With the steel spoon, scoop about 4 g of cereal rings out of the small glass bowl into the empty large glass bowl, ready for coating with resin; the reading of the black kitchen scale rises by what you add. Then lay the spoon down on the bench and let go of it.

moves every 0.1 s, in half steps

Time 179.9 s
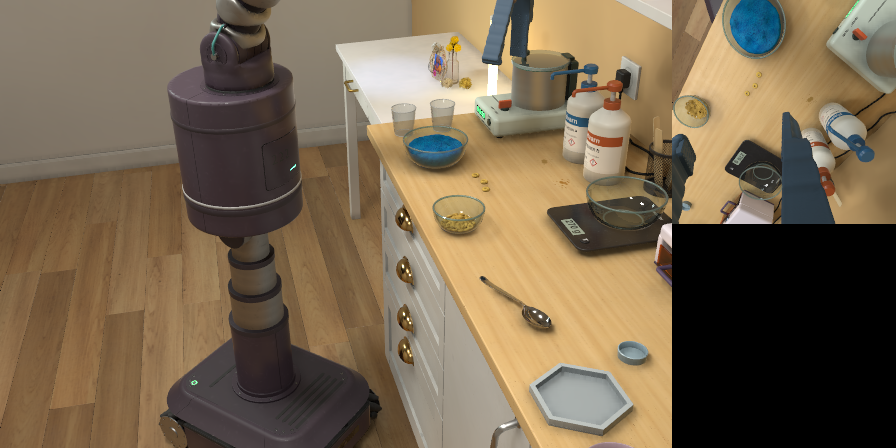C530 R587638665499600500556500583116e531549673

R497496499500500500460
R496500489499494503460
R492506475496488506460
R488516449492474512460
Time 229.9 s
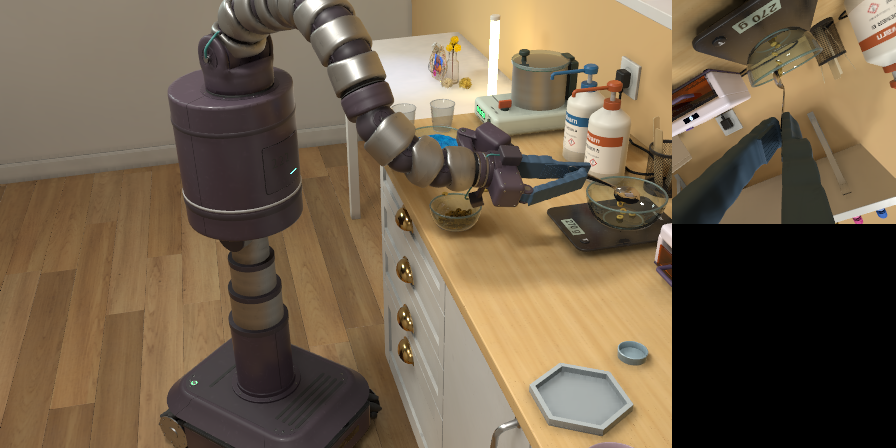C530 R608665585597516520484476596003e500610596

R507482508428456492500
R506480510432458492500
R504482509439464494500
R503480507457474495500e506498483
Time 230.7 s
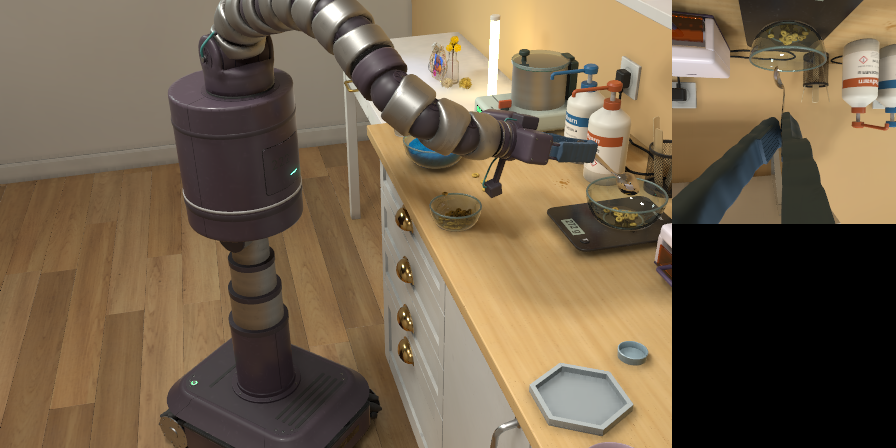C530 R609655587589531533462512592003e502601593

R465458510550536529500
R446468517559538535500
R430482524562538536500
R418494526564538537500
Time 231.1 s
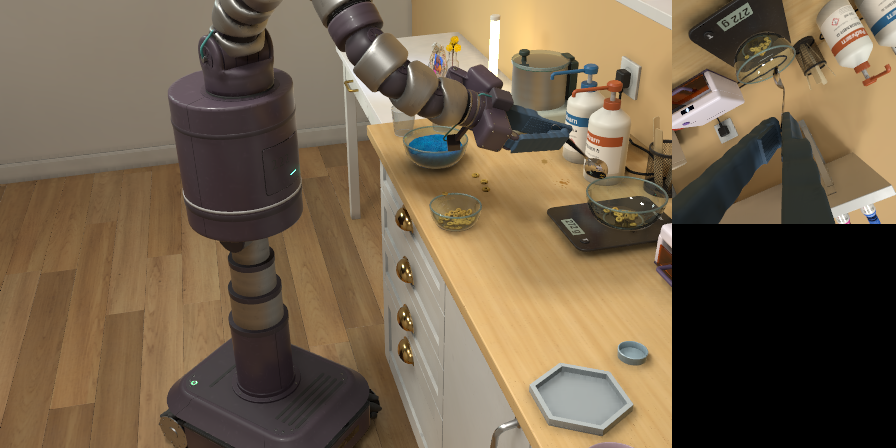C530 R596650592590539520495463593003e494580603

R412502527566534536500
R408506524564534537500
R406510524563534535500
R415510523555530530500
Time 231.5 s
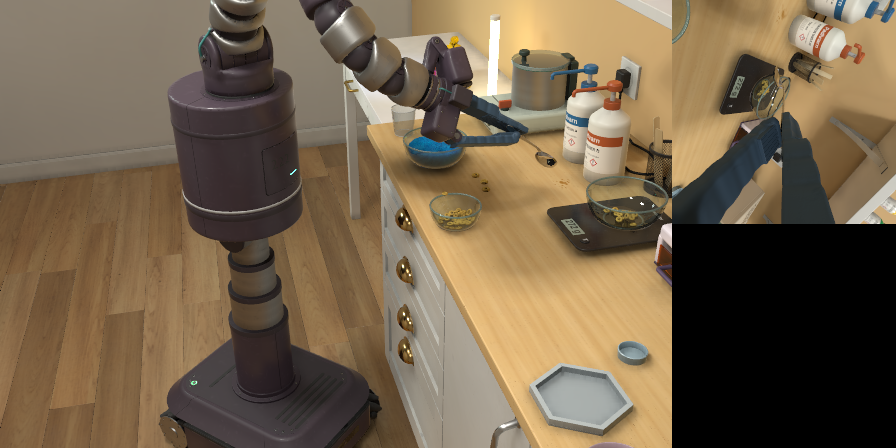C530 R576652598584551517531428562003e483567609

R430510519545524525500
R450508516533516519500
R470506510520510512500
R483502505509504505500
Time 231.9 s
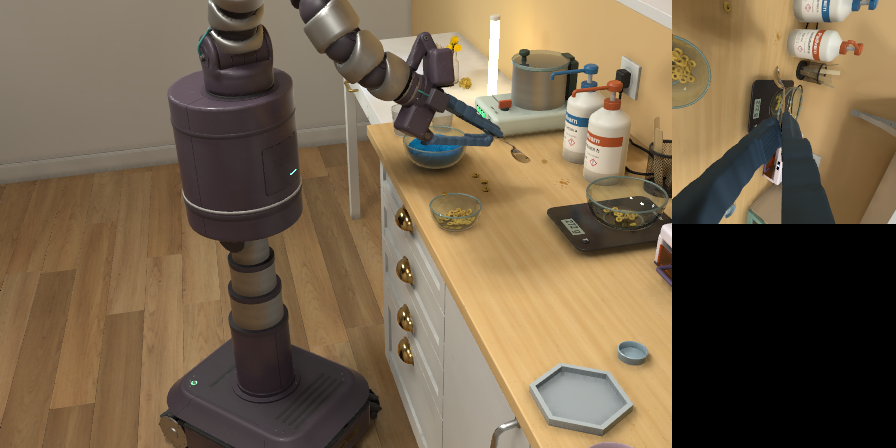C530 R567653601581556519545421542003e479563612

R493498503503500503500
hold
hold
R492496497488488492500
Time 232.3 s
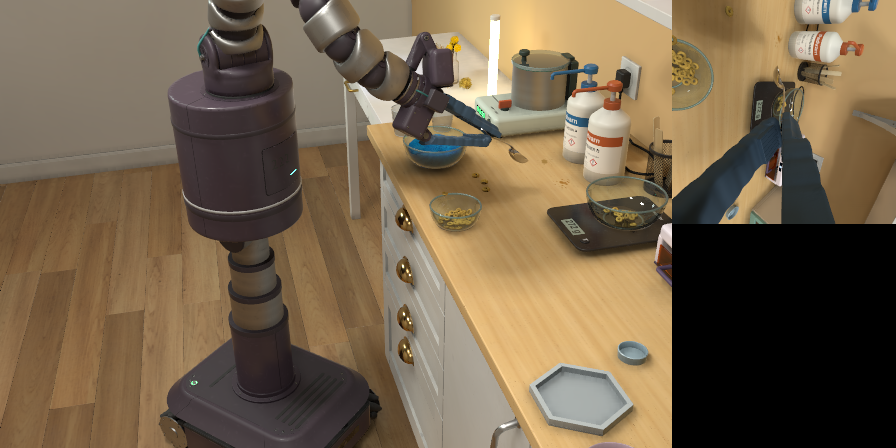C530 R567653601580557520545422543003e479563612

R486496491476472482500e485524467
R476496484461456472500
R469496482452446465500
R464496480448442461500
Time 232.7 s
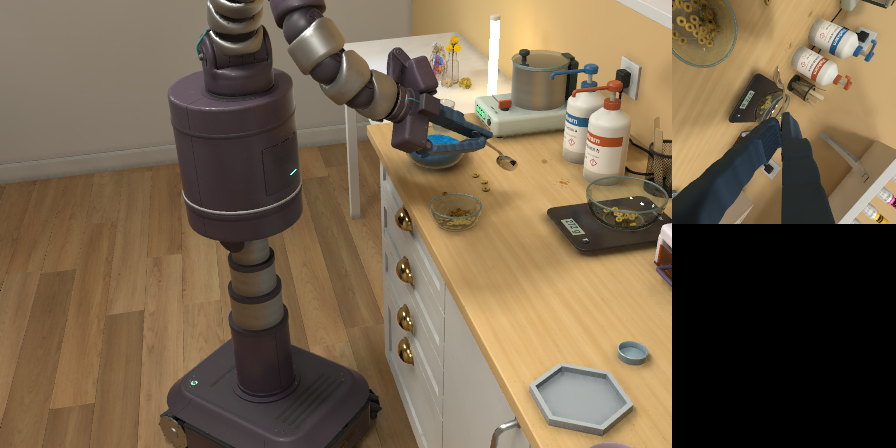C530 R561653597582548532508436576003e474569603

R462496485445442459500
R461496488445442459500
R457496489445440459500
R455500490446440461500
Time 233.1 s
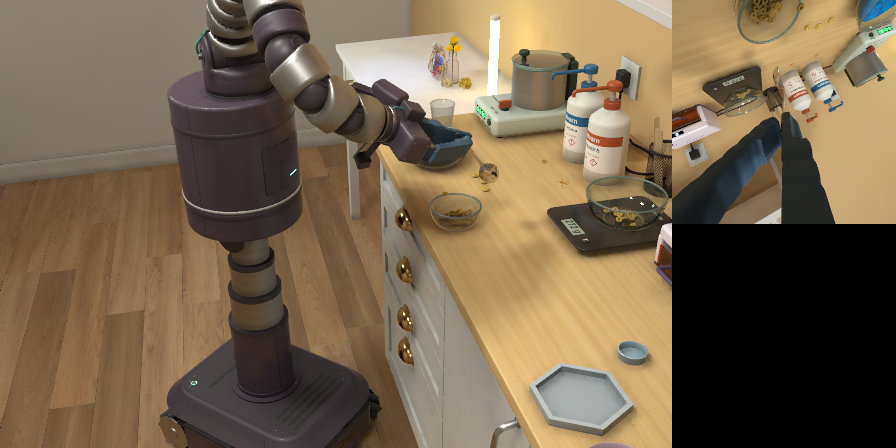C530 R552653593576542550456477587003e468579590

R456500492446442461500
R450504494445440459500
R451506496448444462500
R455516496455452468500
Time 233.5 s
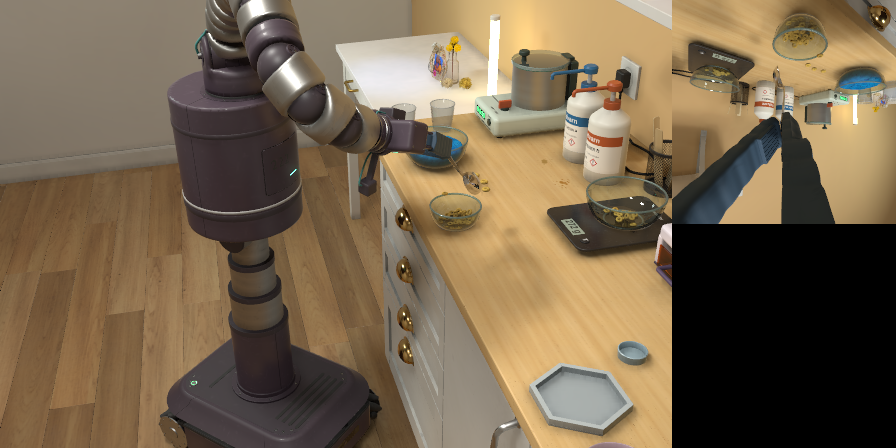C530 R541655592563546563423525559003e466584582

R464526497464460474500
R480540499479476485500
R494546500491492495500
R499544503
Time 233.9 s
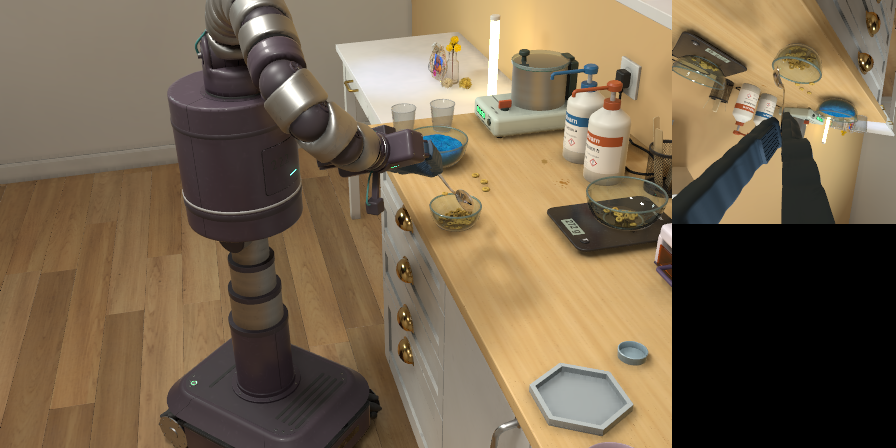C530 R538664591558549566418540542003e466591578

R499534503500502500500
R496530501506506500500
R491530499514512499500
R487530501528526500500
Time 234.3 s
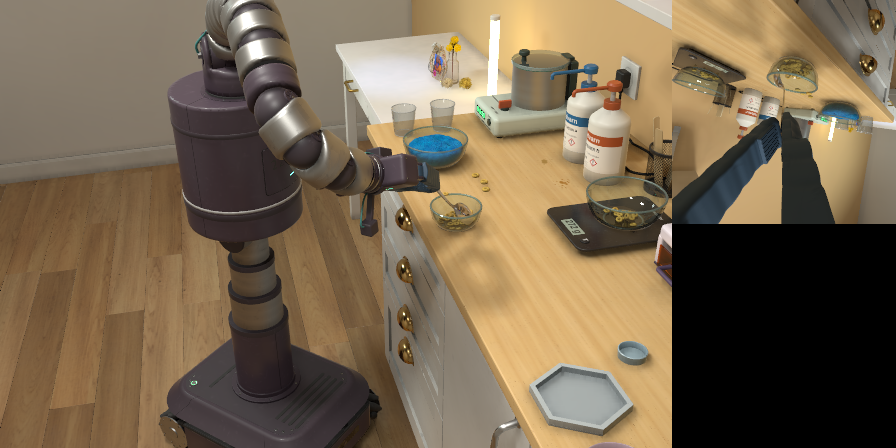C530 R537672590563542565422537551003e464599576

R486528503542538503500
R487522505550542508500
R489516504552540512500
R487510505545530510500
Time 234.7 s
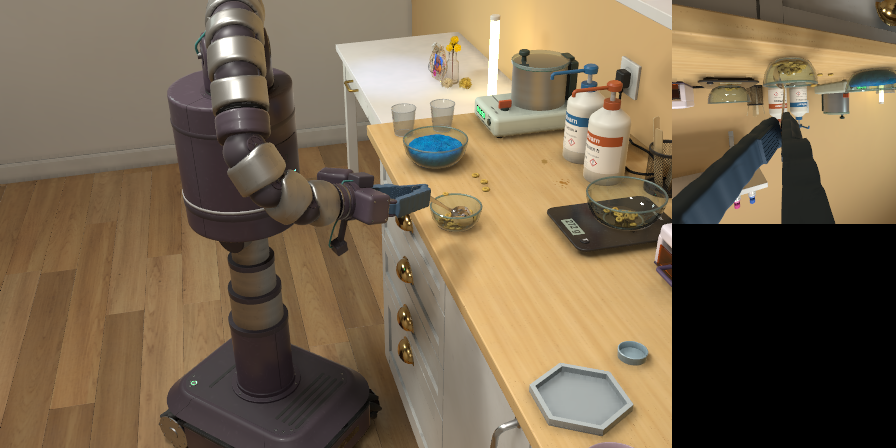C530 R534677591580523555442508581003e453611575

R485506506533520506500
R491502504517510504500
hold
hold
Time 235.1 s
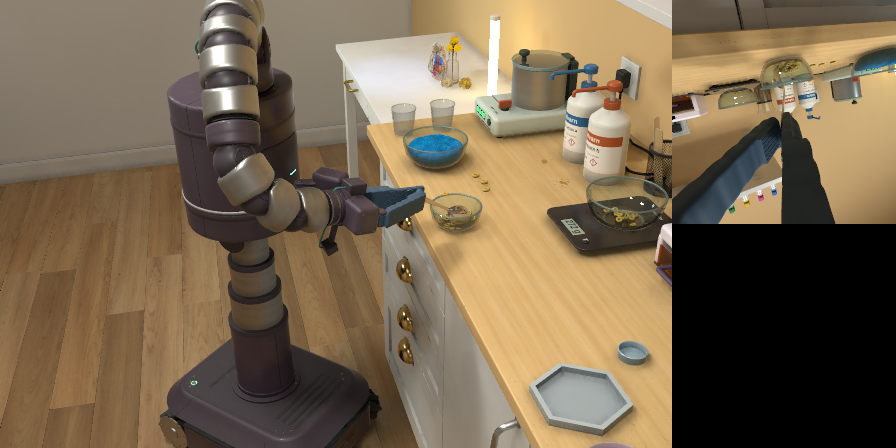C530 R533678591583519552447497585003e449614576

R499498503
hold
hold
hold
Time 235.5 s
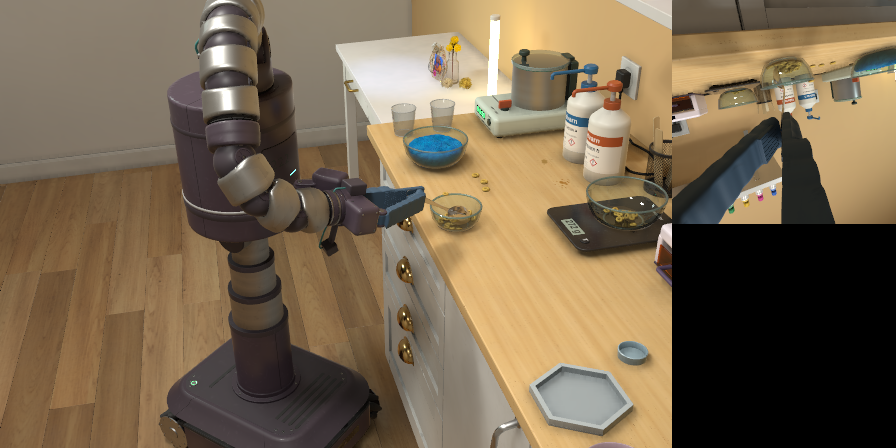C530 R533678591583519552447497585003e449614575

hold
hold
hold
hold
R503496507503502501500
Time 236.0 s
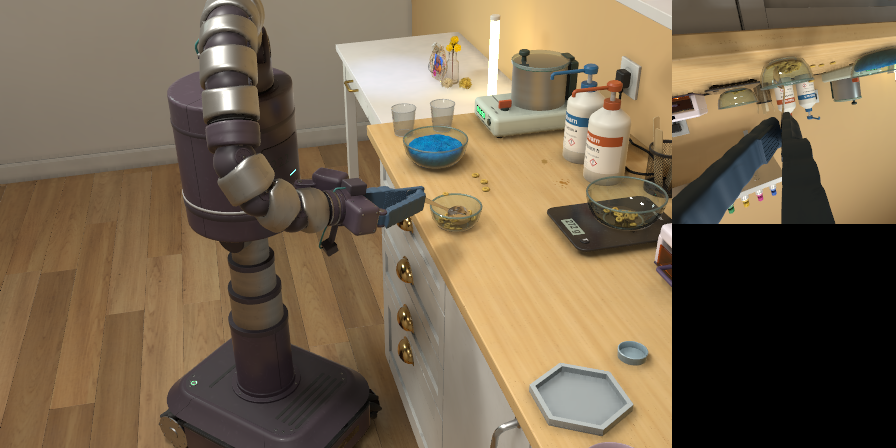C530 R533678591583519552448497585003e449614575

R506498510505504502500
R502502516515508505500
R495506519527516509500
R485506521535522512500
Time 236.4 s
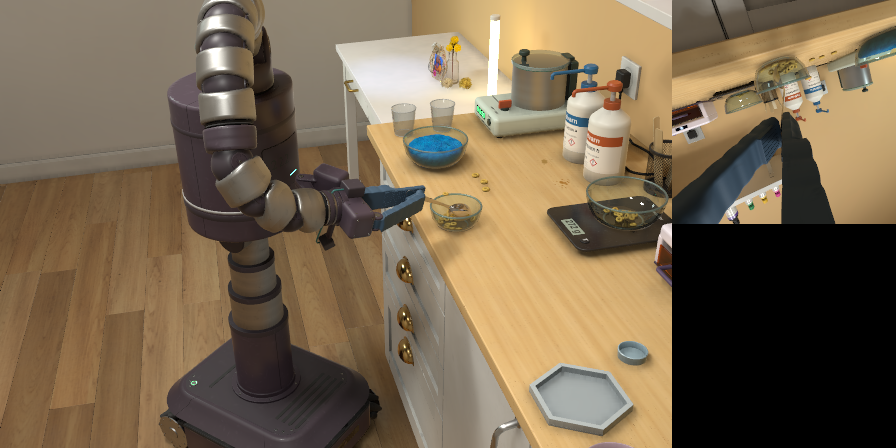C530 R533679594588515545458481589003e447615577

R476506520539524517500
R474506515542526520500
R475508508548528522500
R481508506553528524500
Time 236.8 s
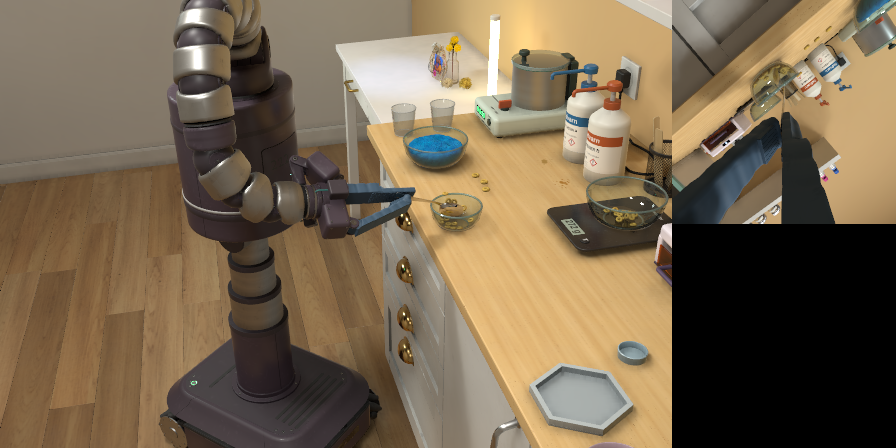C530 R528681596594515529483447583003e436615582

R485512500555528523500
R487512501556530523500
R488512503559530524500
R488508507560530526500
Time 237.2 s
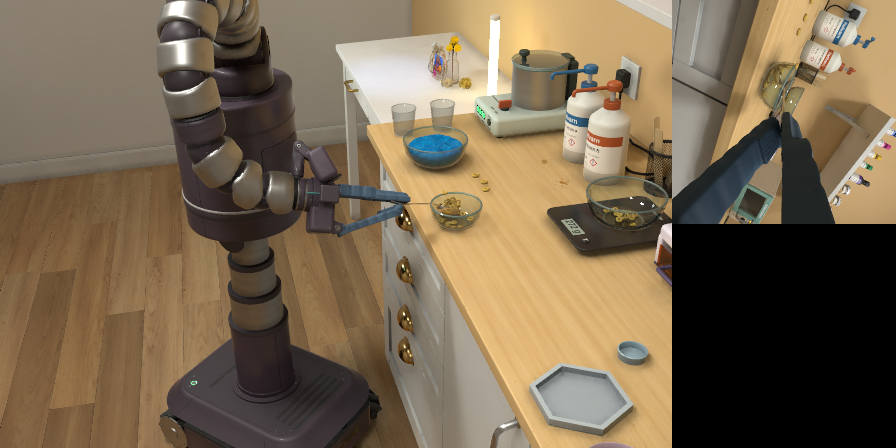C530 R525685596596522514511415552003e429614587

R488508507559528524500
R488506507559526524500
R490508506558524520500
R491512506551518510500
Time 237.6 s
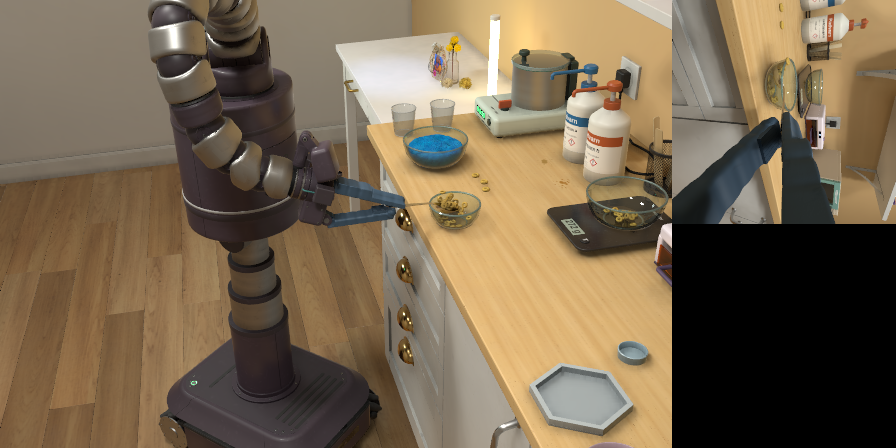C530 R523687597595532507532405506003e426608592

R493512499546512497500
R497514493532506479500
R503516490518502465500
R506506487507504463500e500608478
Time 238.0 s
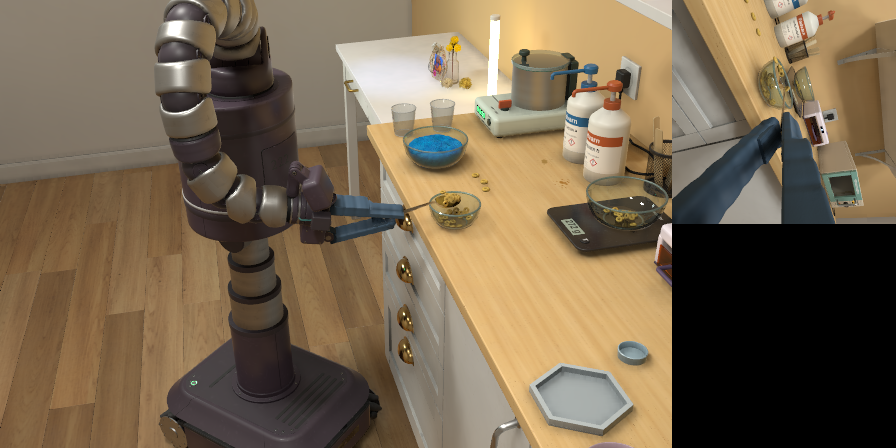C530 R523691595598513512515402485003e427622586

R508494488499504470500e507580486
R506486489496504478500e505548491
R504486494494502485500
R503482501485500489500
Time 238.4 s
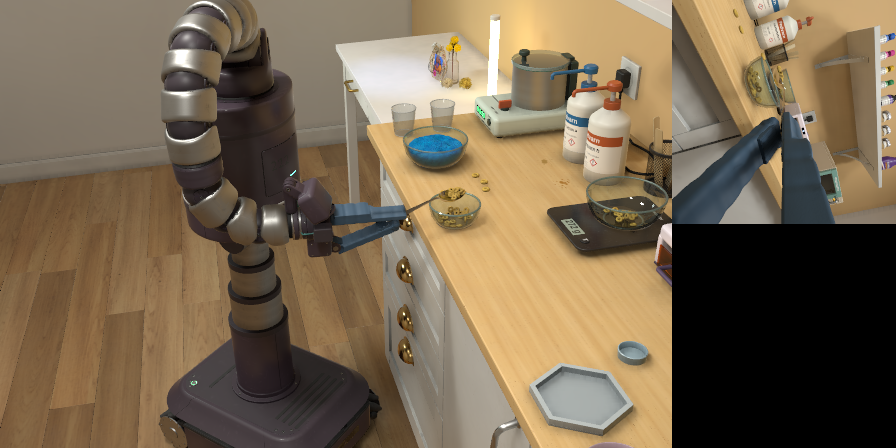C530 R524688593599499510500401489003e428634584

R505484507476500493500
R500494500496500500500
R495504487523502508500
R496500495510502503500
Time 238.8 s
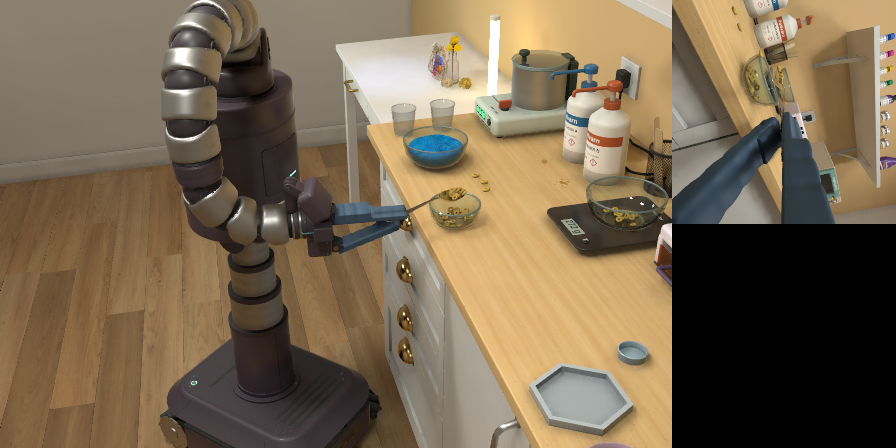C530 R524688591600500510501401487003e428633584

R501490514480500493500
R503492512484500491500
R500500500506500498500
R499504496512500502500
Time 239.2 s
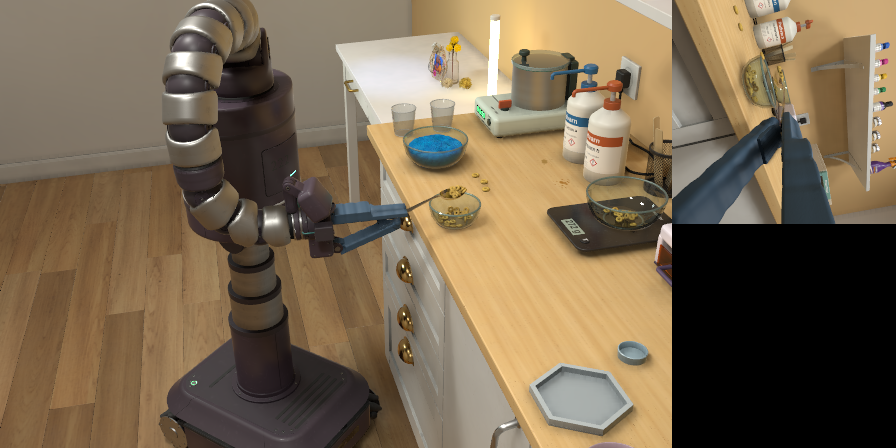C530 R525688593599497510498400492003e428635584

hold
hold
hold
hold
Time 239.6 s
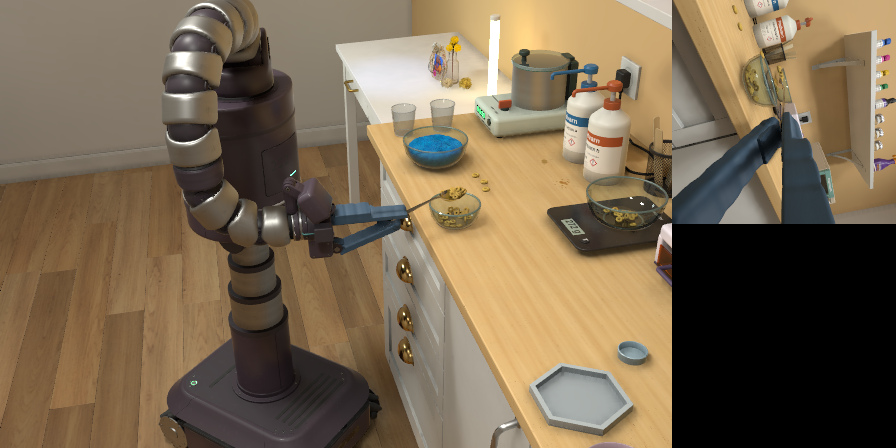C530 R525688592599498510498400491003e428635584

hold
R503494503
R512492502
R523490499500502500500
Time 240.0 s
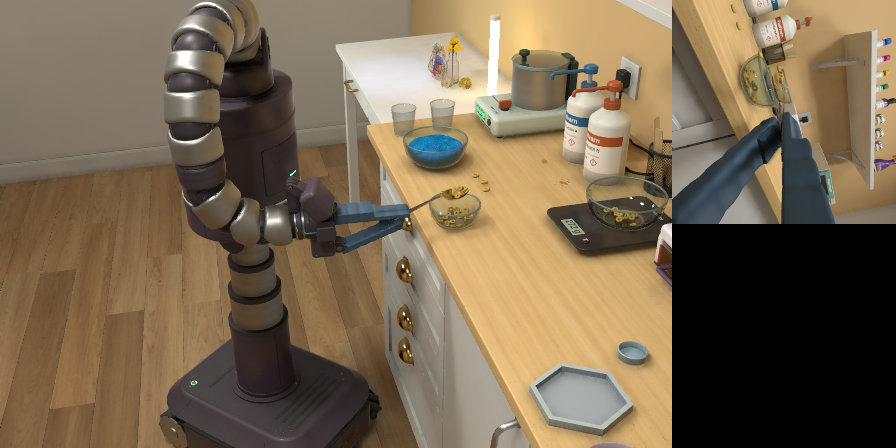C530 R527688592600498510498400491003e429635584

R534486499499504503500
R545482499497506503500
R553478498497506503500
R559478498497506503500
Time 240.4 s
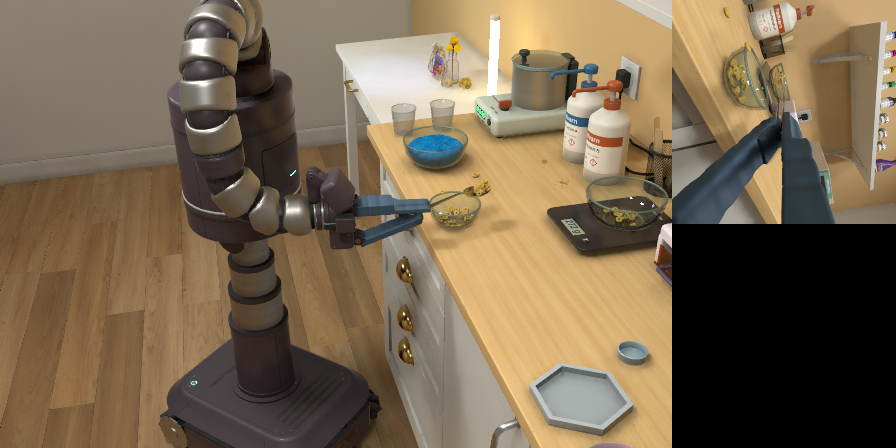C530 R537684591600501506501400493003e437630585

R559478498497506503500
R559476498497506503500
R561476497498508505500e558466511
R561476497498508505500
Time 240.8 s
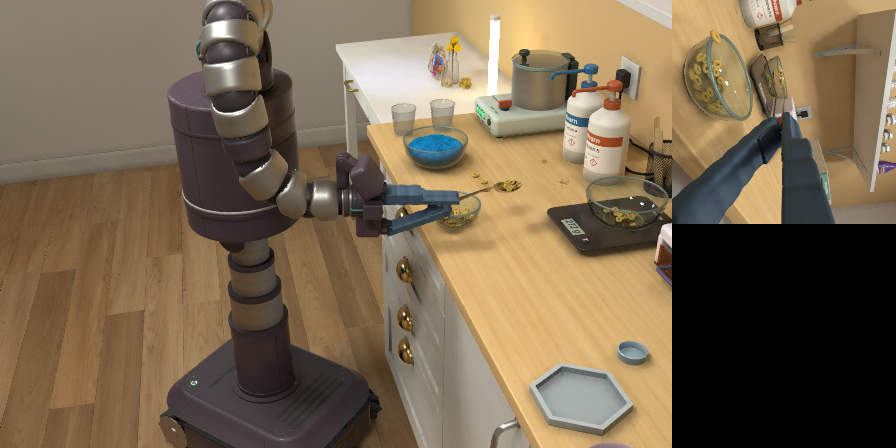C530 R551680589600504500504400495003e449623588

R561478497497506503500
R561482497497508503500
R564484498497508503500
R566486499497508503500
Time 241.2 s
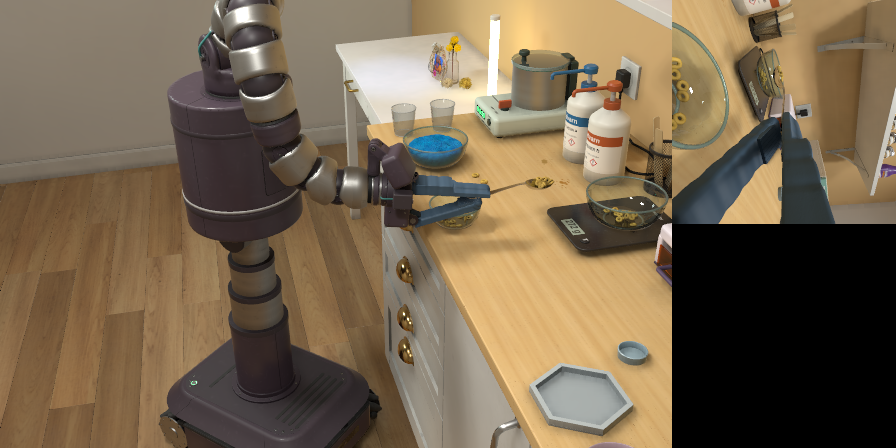C530 R565677588600507496507400497003e461618591

R568488499498510505500
R571490500498510505500
R568494499495510504500
R568496499495510504500
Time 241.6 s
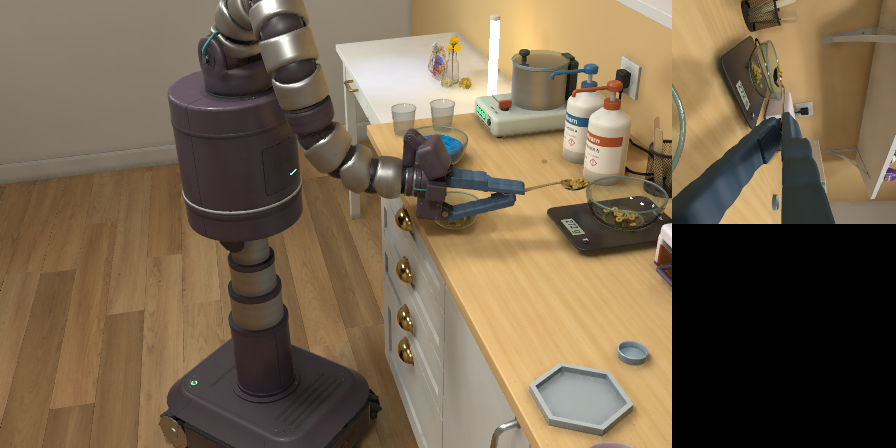C530 R581675587599510490510400499003e475615597

R568492497493510505500
R566488493483506505500
R559488492470500506500
R550486491455494507500
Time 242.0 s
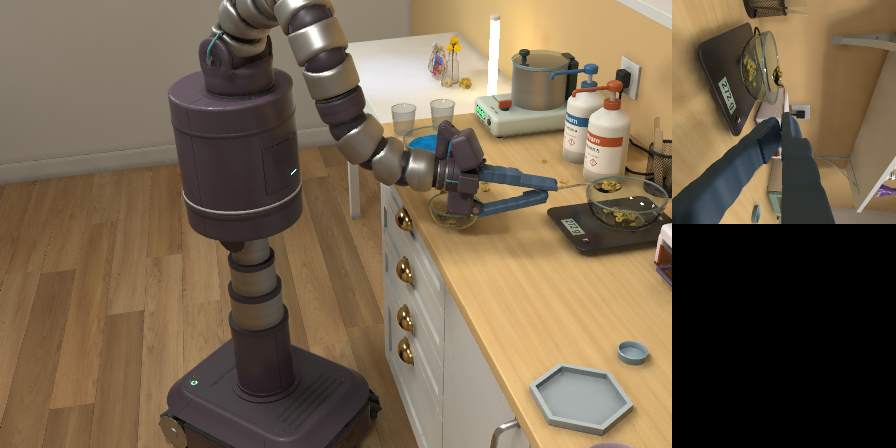C530 R596673585599512488514402515003e489613602

R543480489441488508500
R535476490428480507500e535484495
R529476497421474506500
R523476499421468501500
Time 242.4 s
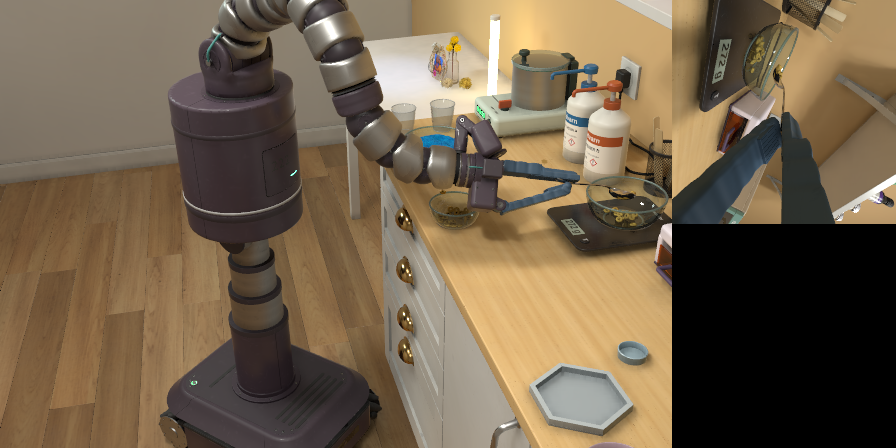C530 R604669584599513498511426566003e496610602

R520476501422466499500
R515478505421462495500
R510478504422460492500
R508480503425458491500
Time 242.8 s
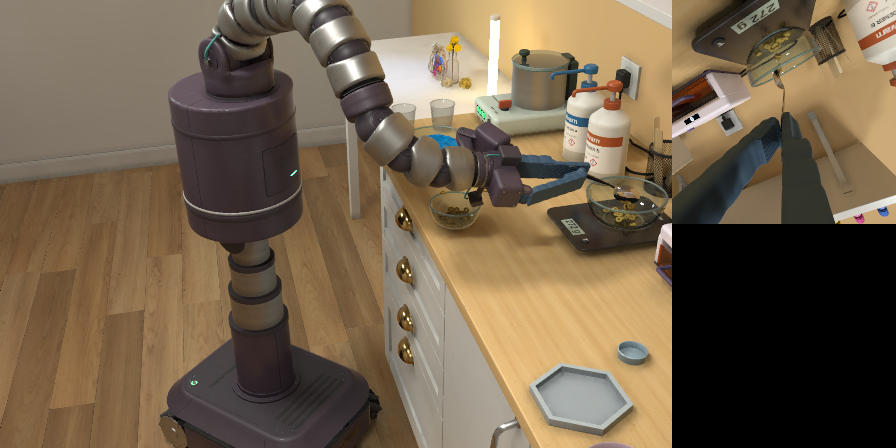C530 R608665585597515521484476596003e499611596

R506482509428456492500
R506482510432460492500
R506482509439464494500
R504482509457474495500
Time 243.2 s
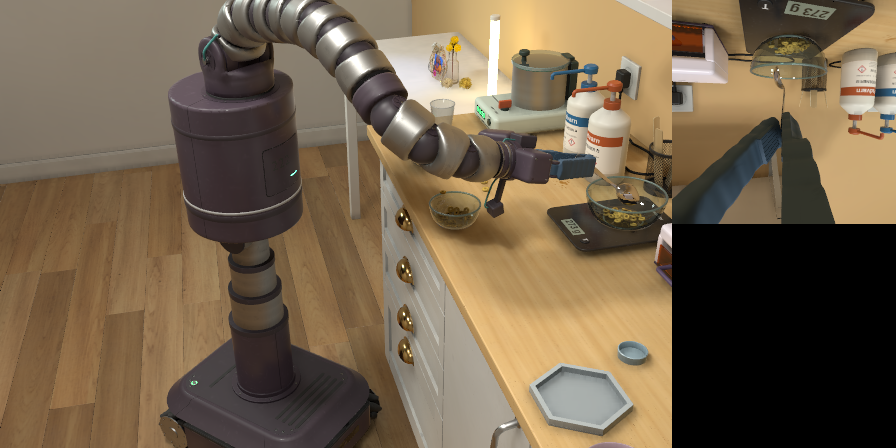C530 R609662586588527539455521586003e503611591

R503476507477488501500
R499466507501504508500
R492458507523520515500
R480456510539532523500
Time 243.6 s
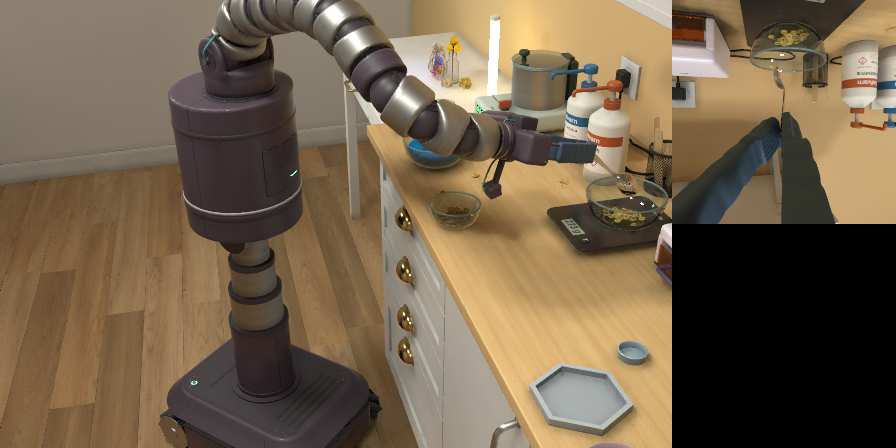C530 R608655587589530534461513591003e502602593

R468456511551538531500
R446468517559538535500
R428480520563538535500
R415492523566538536500
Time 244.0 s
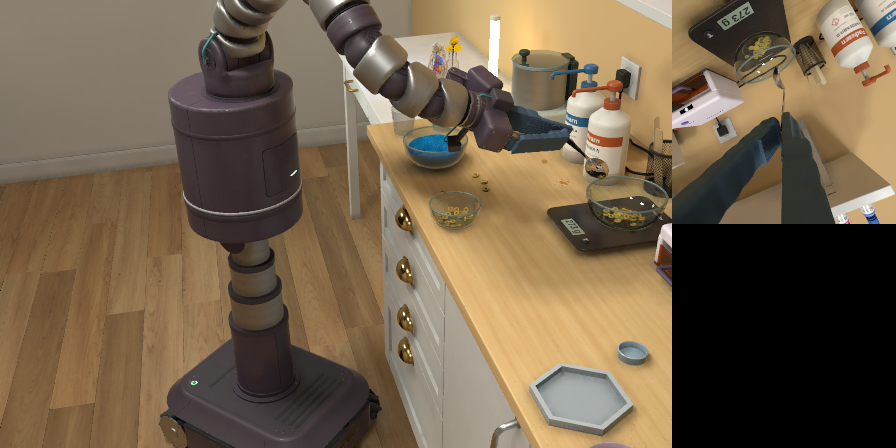C530 R596650592590538521494464593003e493582602

R408500528567536538500
R405508525567536538500e463438526
R407510526563532535500e471448524
R416512523555528530500
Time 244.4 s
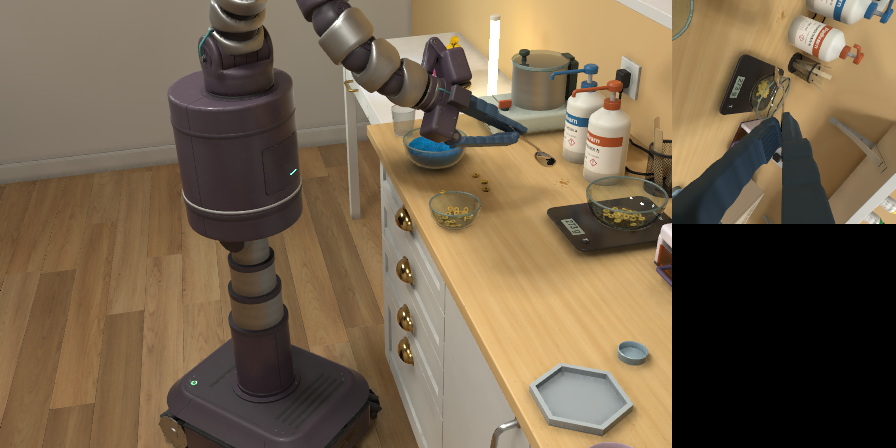C530 R576652598584551518530428562003e482568609

R432508518545524525500
R451506513533516519500
R467504509522510511500
R484502504510504504500
